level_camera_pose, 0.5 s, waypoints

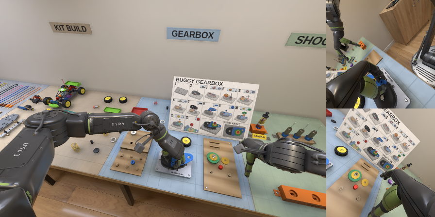R 316 514 294, 1 100 -1, 21 1 98, 96, tips 15 -13 123, 24 105 124, 6 106 125, -10 40 66, -21 39 59. L 39 562 306, 2 100 1, -90 1 43, 10, tips 16 -35 123, 24 -59 125, 6 -60 125, -10 -42 56, -22 -42 51. Base. Camera 627, 0 65 76, 100 0 0
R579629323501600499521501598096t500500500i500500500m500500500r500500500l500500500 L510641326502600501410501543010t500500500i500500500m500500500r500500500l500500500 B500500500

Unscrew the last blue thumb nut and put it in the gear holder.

Rt500501500 L510641327501600500481500598019t500504500i500495500m500495500
